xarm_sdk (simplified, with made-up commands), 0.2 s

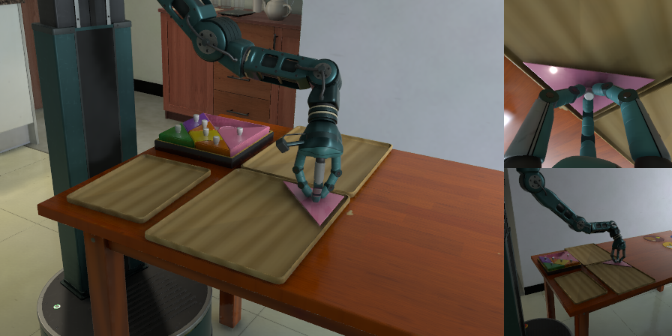R 608 88 32, 0 0 -100, -60 80 0, 14, tips 0 -14 153, 15 8 153, -12 7 153. Base. Camera 1177 -769 530, -61 69 -40, 74 67 4
arm.set_servo_cartesian([608.3, 87.8, 31.9, -179.8, 0.0, -142.9])
arm.set_gripper_position(78)
arm.move_thumb(0.0, -13.9, 152.7)
arm.move_index(14.6, 8.5, 152.7)
arm.move_middle(-12.5, 7.2, 152.9)
base.move(0.0, 0.0, 0.0)

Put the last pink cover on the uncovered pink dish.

arm.set_servo_cartesian([608.3, 87.7, 31.5, -179.8, 0.0, -142.9])
arm.set_gripper_position(0)
arm.move_thumb(0.0, -2.8, 147.2)
arm.move_index(2.7, 1.5, 145.2)
arm.move_middle(-0.6, 0.3, 145.3)
